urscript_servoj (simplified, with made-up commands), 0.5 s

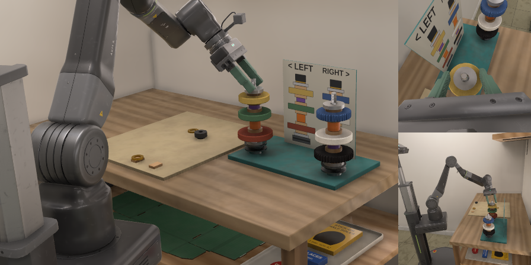R joints 0 39 82 -45 65 -70, 604 -193 194, 2 -64 -77, -100 -3 -1, 58. Torso joints 471. Base. Camera -926 -705 617, 87 38 -32, 38 -92 -6
servoj([0.0079, 0.6820, 1.4326, -0.7846, 1.1372, -1.2184])
rq_move(121)
set_torso([0.471])
set_base([0.000, 0.000, 0.0000])

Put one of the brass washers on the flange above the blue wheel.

servoj([-0.0929, 0.7389, 1.2443, -0.5719, 1.3348, -1.1658])
rq_move(156)
